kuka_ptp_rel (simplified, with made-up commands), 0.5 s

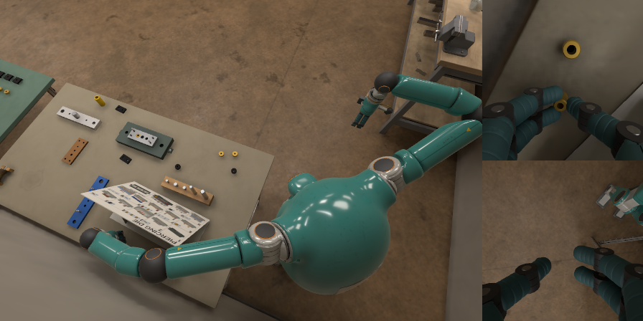R joints 62 116 -36 130 117 -88 -87, 292 -371 1070, 0 0 -100, -58 81 0, 22, tips 0 -20 146, 12 19 146, -12 19 147. L joints 68 97 -99 51 -51 66 -60, 321 746 882, 0 0 -100, 94 -34 0, 3, tips 0 12 145, 12 -8 146, -12 -9 147. Torso joints 473. Base. Camera -6 321 1983, 37 -16 -92, -46 -89 -2

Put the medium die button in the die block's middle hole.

R: PTP_REL {A1 0.01, A2 -0.12, A3 0.04, A4 -0.03, A5 -0.05, A6 -0.09, A7 0.08}
R: GRIP(21.5)
L: PTP_REL {A1 9.78, A2 7.45, A3 5.90, A4 4.62, A5 -10.55, A6 12.07, A7 1.99}
L: GRIP(0.0)
